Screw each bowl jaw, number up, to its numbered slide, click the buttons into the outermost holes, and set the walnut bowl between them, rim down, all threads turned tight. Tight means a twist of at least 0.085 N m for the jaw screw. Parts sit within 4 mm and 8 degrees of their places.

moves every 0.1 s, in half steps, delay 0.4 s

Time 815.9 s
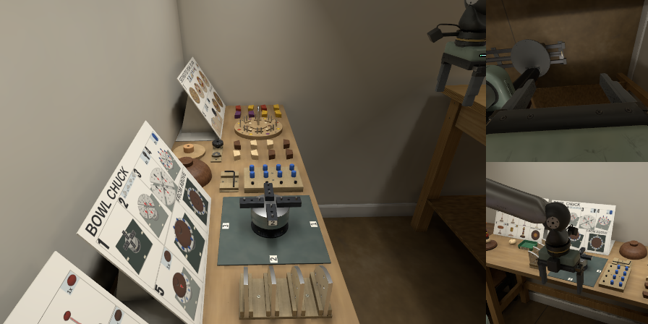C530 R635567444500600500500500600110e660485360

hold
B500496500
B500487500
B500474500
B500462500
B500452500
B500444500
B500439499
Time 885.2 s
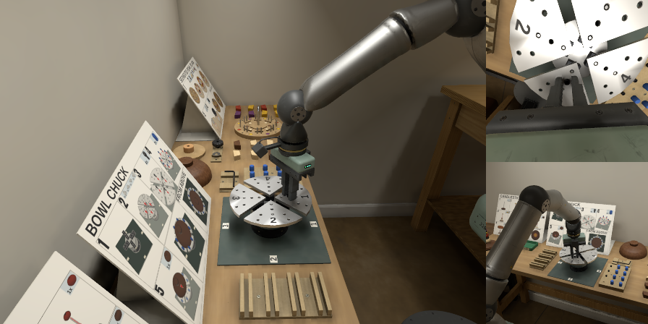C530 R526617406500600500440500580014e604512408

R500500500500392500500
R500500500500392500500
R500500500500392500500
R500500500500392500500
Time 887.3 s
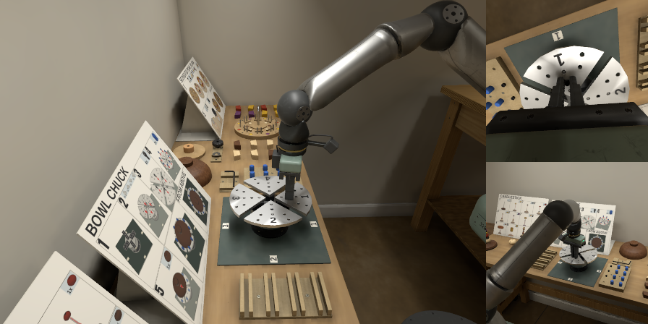C530 R526617406500600500470500405009e605521428

R502500502500608500500
R502500502502608500500e497486471
R502500502502610498500
R502500502500610498500
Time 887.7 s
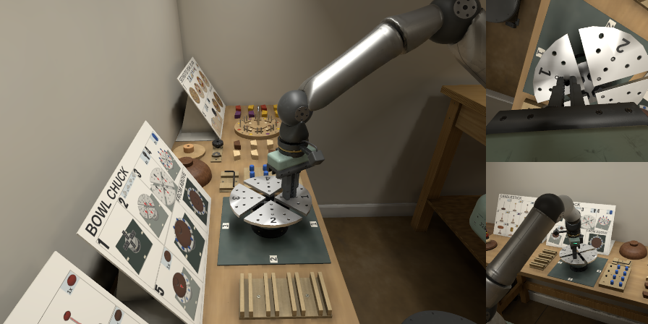C530 R526617406500600500409500458009e605517420

R502500502500608498500
R504500503500608498500
R504500501500608500500
R504500501500608498500
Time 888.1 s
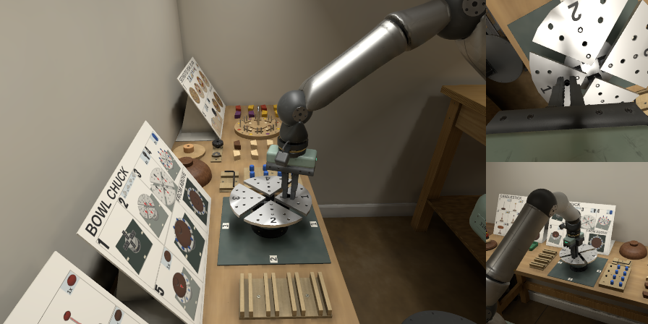C530 R525617406500600500408500540009e604514414

R504500501500608498500
R504500501500608498500
R504500501500610498500
R504500501500610498500
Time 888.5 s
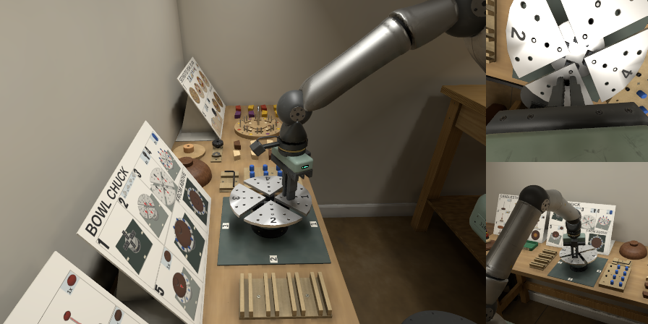C530 R525617406499600500468500595009e604511406

R504500499500608498500
R502500498500608498500e496500475
R502500498500608500500
R502500498500608500500
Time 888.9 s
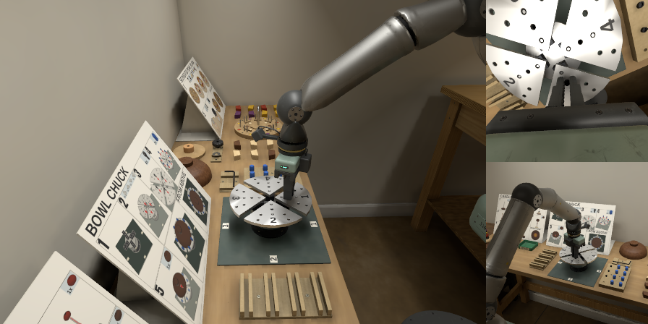C530 R525617406500600500549500587009e602511398

R502500498500608500500
R502500498500608500500
R502500498500608500500
R500500498500608500500
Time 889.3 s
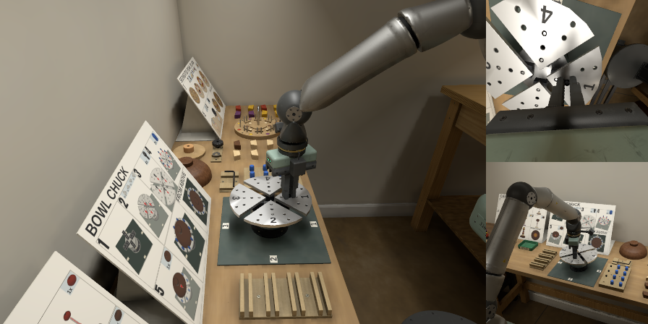C530 R525617406500600500598500522009e601511392

R500500498500608500500
R500500500500608500500
R500500500500604500500
R500500500500580500500
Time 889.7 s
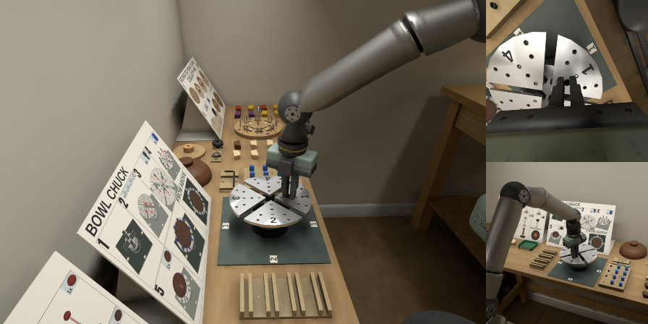C530 R526617406500600500582500442009e600511384

R500500500500552500510
R500500500500528500505
R500500500500510500500
R500500500
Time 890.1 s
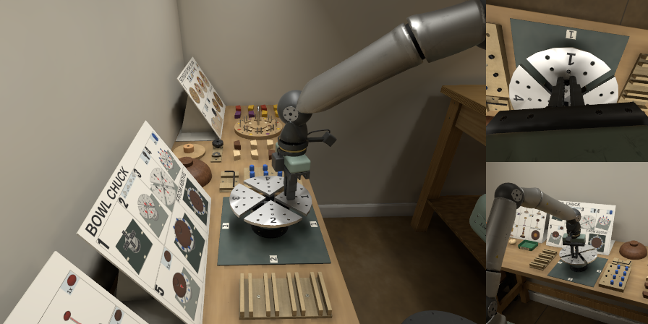C530 R526617406500600500513500401008e599513377

hold
hold
hold
hold
